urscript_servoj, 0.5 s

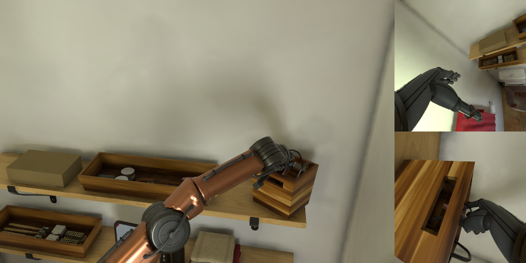R joints 82 30 -27 27 52 51 -94, 78 -889 129, -24 -70 -67, 91 -41 10, 0, tips 15 53 95, 20 74 106, 5 25 69, -8 32 49. L joints -76 33 -39 19 -20 116 26, 296 -30 348, 0 0 -100, -100 0 0, 81, tips 13 10 103, 18 -89 104, 3 -89 105, -11 -90 102. Torso joints 574. Camera -561 -135 715, 75 -49 -44, -55 -84 0
servoj([1.4341, 0.5234, -0.4736, 0.4782, 0.9105, 0.8936, -1.6433]) # right
rq_move(255) # right
set_thumb([0.015, 0.053, 0.095]) # right
set_index([0.020, 0.074, 0.106]) # right
set_middle([0.005, 0.025, 0.069]) # right
set_ring([-0.008, 0.032, 0.049]) # right
servoj([-1.3233, 0.5814, -0.6780, 0.3333, -0.3527, 2.0249, 0.4575]) # left
rq_move(0) # left
set_thumb([0.013, 0.010, 0.103]) # left
set_index([0.018, -0.089, 0.104]) # left
set_middle([0.003, -0.089, 0.105]) # left
set_ring([-0.011, -0.090, 0.102]) # left
set_torso([0.574])

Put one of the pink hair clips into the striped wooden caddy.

servoj([1.4572, 0.5749, -0.4460, 0.4539, 0.9293, 0.8848, -1.7019]) # right
set_thumb([0.015, 0.056, 0.092]) # right
set_index([0.019, 0.070, 0.106]) # right
set_middle([0.005, 0.024, 0.067]) # right
servoj([-1.3236, 0.5804, -0.6782, 0.3352, -0.3530, 2.0239, 0.4575]) # left
